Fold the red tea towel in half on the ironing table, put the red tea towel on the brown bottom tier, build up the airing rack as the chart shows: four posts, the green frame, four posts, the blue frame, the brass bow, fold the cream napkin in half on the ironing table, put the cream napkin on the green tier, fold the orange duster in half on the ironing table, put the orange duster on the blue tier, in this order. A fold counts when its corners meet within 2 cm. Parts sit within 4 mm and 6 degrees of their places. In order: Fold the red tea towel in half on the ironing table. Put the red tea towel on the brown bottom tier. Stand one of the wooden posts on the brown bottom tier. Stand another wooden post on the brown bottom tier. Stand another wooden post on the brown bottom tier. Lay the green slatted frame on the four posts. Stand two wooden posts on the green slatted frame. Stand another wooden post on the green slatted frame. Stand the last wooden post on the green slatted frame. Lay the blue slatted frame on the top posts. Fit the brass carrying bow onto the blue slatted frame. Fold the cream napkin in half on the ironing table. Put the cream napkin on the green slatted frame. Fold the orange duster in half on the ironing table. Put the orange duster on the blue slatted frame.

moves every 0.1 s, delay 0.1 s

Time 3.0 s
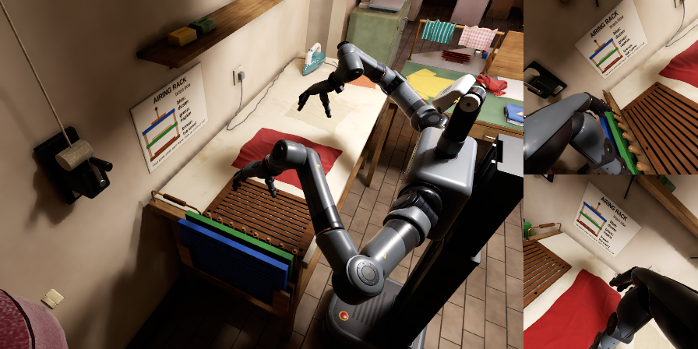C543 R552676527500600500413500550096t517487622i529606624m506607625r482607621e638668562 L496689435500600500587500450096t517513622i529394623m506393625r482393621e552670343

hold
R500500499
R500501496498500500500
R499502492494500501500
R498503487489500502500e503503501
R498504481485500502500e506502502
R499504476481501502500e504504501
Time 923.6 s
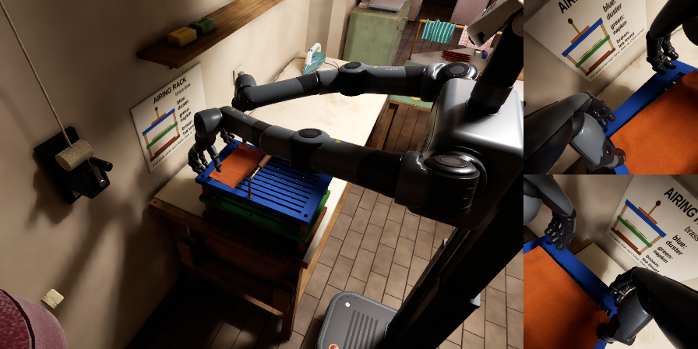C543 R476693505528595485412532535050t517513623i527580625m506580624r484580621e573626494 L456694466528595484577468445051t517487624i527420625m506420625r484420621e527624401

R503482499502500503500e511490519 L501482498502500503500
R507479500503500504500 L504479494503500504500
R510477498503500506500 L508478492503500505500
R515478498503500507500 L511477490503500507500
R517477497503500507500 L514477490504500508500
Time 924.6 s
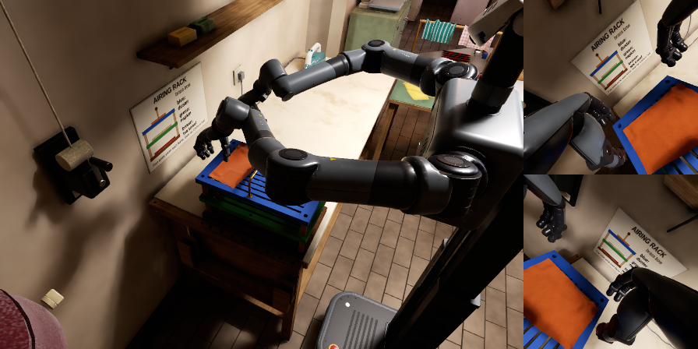C543 R489672501506600497407506537050t517513623i527580625m506580624r484580621e597618518 L465672457505600496582494443051t517487624i527420625m506420625r484420621e512606360

R505496498500500501500e504496503 L505497497501500501500
Re501496501 L502499499
hold
hold
hold
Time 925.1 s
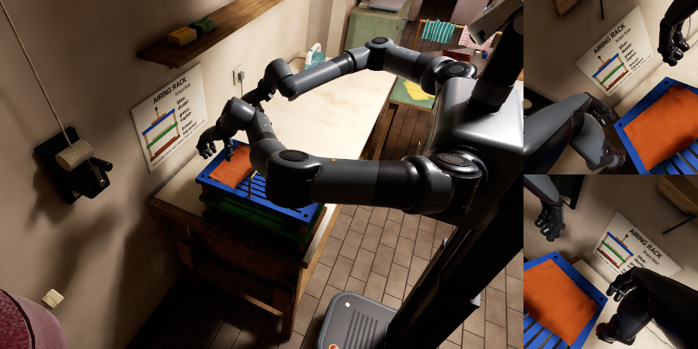C543 R490671501505600497407505537050t517513623i527580625m506580624r484580621e598617519 L466672456504600497582495443051t517487624i527420625m506420625r484420621e512604358

hold
R505500507501499501500t500495500i501506500m500506500r499506500 L501496497t500505500i501494500m500495500r499494500
R509500514501498502500t500490500i501510500m500510500r499510500 L502493494500501501500t500509500i501490500m500490500r499490500
R514501521501497503500 L504489491501501502500t500509500
R517503526502496504500 L506487488502501502500
R518504527502496504500 L507486486501502502500
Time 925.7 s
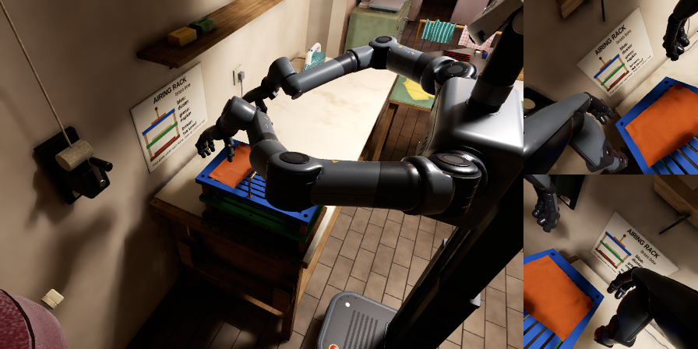C543 R493672506502600499406502535066t517506623i527588625m506588624r484588621e604617522 L467669454503600498582496442066t517494624i527412625m506412625r484411621e512603354

R518505526502495504500 L507487484501502502500
R517510526502495505500 L506488484502501502500
R516514525501495505500e525498507 L507490483502501502500
R515518523501495505500 L507491484501501502500
R514520521501495505500 L507491484501501502500
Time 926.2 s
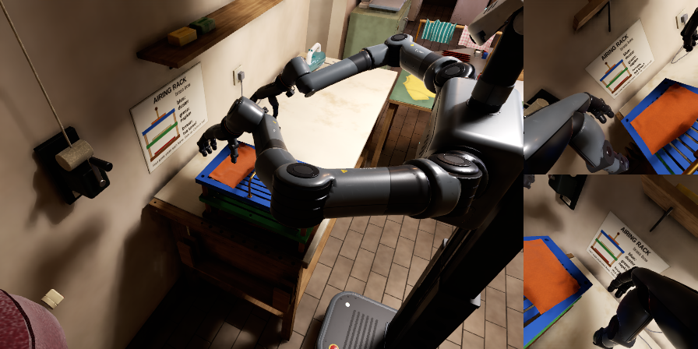C543 R503676521493600502404493526069t517504623i527590625m506590624r484590621e619616527 L470662446498600501580502440070t517496624i527410625m506410625r484410621e514600342

R513524519501495505500 L507491484502502502500
R512527516501495505500 L508493484502502502500
R509529511501495506500 L508493484502501502500
R505530507500495506500 L508494484502501502500e509493482
R503532504500495506500 L507494484501501502500
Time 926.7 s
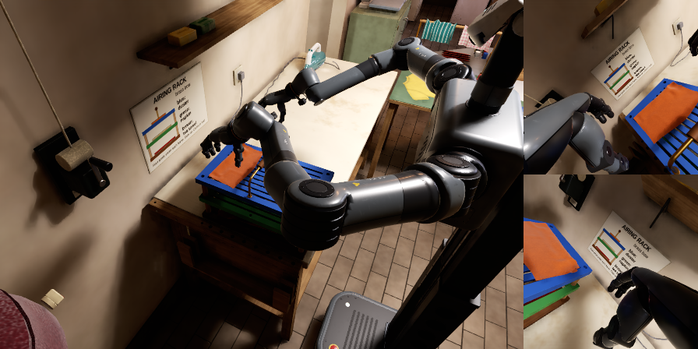C543 R509690530483598504403483516069t517504623i527590625m506590624r484590621e627622528 L474657437494600505578508438070t517496624i527410625m506410625r484410621e518598331

R502533503500495506500 L507494485501501502500
R502534502500496505500 L507495486502501502500
R501532502500496505500 L507495486502501502500
R501533501500496505500 L507495487501501502500
R501532501501496505500 L506496488501501501500
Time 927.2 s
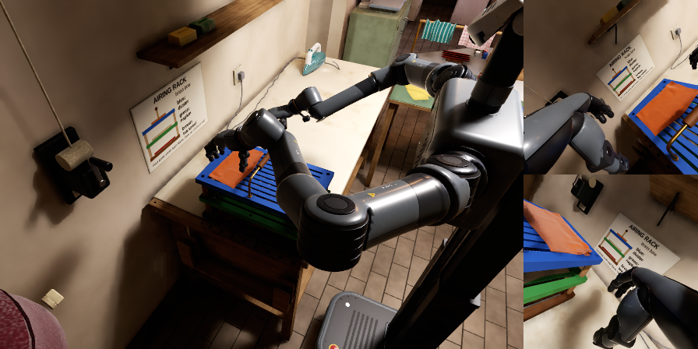C543 R510708532473596502404473507069t517504623i527590625m506590624r484590621e629635525 L478654429489599509577514437070t517496624i527410625m506410625r484410621e523596321

R501533502501497505500 L506497488501501501500
R500533502500497505500 L506497489501501502500
R500533501500497504500 L506498491502501502500
R499531501500497504500 L505499491502501501500
R500529501500497504500 L504499492501501501500
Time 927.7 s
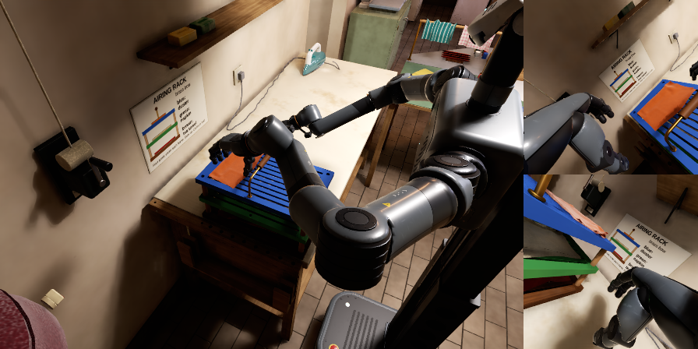C543 R510726533465594500406465500069t517504623i527590625m506590624r484590621e627650518 L481652423486598512575518436070t517496624i527410625m506410625r484410621e529595314

R499524501500497504500 L504499494501501501500
R499518501 L503499496
R500513501501499501500 L502500497
R500507500 L501500498
R500502500500500501500 L500500499500500501500
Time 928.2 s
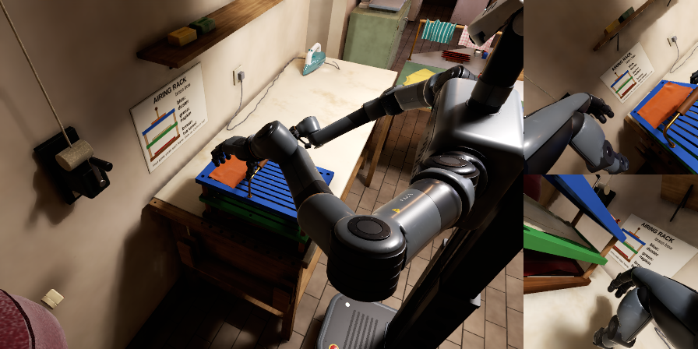C543 R510738533460592499408460495069t517504623i527590625m506590624r484590621e621657512 L483652420485598513574520436070t517496624i527410625m506410625r484410621e532595310

R500499500
hold
hold
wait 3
R500500501
hold
